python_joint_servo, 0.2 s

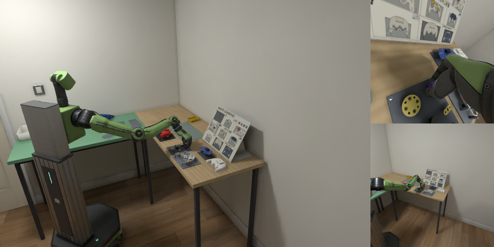R joints 43 47 50 -84 62, 502 -673 21, 0 0 -100, -4 -100 0, 4, tips 15 32 124, 16 58 125, 6 44 71, -10 40 63. Torso joints 614. Base. Camera -984 -1420 892, 82 42 -38, 44 -90 -4
arm.servo_j([0.754, 0.819, 0.871, -1.466, 1.078])
arm.gripper.move(0.004)
arm.move_thumb(0.015, 0.032, 0.124)
arm.move_index(0.016, 0.058, 0.125)
arm.move_middle(0.006, 0.044, 0.071)
arm.move_ring(-0.010, 0.040, 0.063)
torso.move(0.614)
base.move(0.000, 0.000, 0.000)

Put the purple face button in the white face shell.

arm.servo_j([0.753, 0.819, 0.871, -1.465, 1.078])
arm.gripper.move(0.000)
arm.move_thumb(0.016, 0.035, 0.123)
arm.move_index(0.015, 0.056, 0.125)
